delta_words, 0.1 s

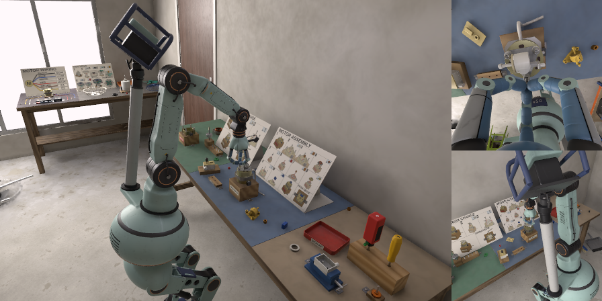R 71 682 1276, 3 100 1, -19 1 -98, 3, tips 0 -9 133, 9 5 133, -8 4 133. Base. Camera 865, 0 43 90, 100 -1 0

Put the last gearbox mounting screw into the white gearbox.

R left 2 down 3 near 1 close 2t500503498i496498497m503499498 B500500500
